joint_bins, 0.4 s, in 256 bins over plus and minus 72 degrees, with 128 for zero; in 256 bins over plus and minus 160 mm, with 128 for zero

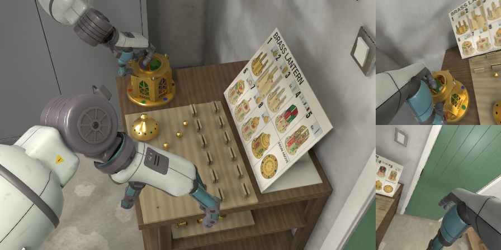R joints 79 97 -54 132 67 -81 64, 492 -488 428, 0 -1 -100, 90 -44 0, 119, tips 21 -14 152, 30 130 154, 6 130 155. L joints 74 54 -86 124 26 -88 98, 598 210 126, 4 2 -100, -91 -41 -5, 26, tips 24 -26 133, 25 -91 136, 9 -54 93. Torso joints 543. Base. Camera 382 -878 1109, 22 62 -75, 95 -32 2

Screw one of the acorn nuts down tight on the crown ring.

128 128 128 128 128 128 128 255 128 128 128 128 128 128 128 128 128 133 129 132 132 135 123 125 57 128 128 128 128 128 128 128 128 128 128 128 128 128
